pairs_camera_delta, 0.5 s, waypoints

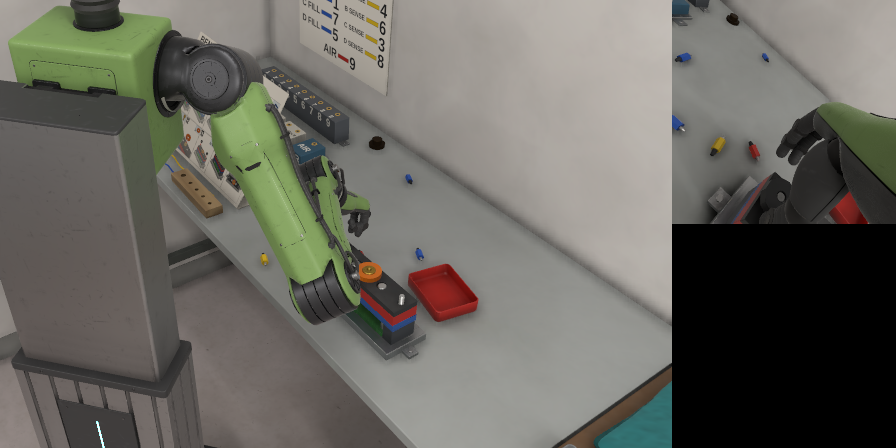R 16 25 1569, -3 81 59, 68 -42 60, 58, tips 13 7 125, 24 80 125, 6 80 125, -10 40 66. Base. Camera 1085, 2 -80 -60

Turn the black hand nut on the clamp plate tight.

position x=+7 y=-13 z=+18 rotation rx=+0.3 ry=+1.2 rz=+0.8 grip=-22 thumb thumb_x=+3 thumb_y=+22 thumb_z=-2 index index_x=+0 index_y=+0 index_z=+0 middle middle_x=+0 middle_y=-1 middle_z=+0 ring ring_x=+0 ring_y=+0 ring_z=+0 | base forward=+0 left=+0 turn_left=+0.0
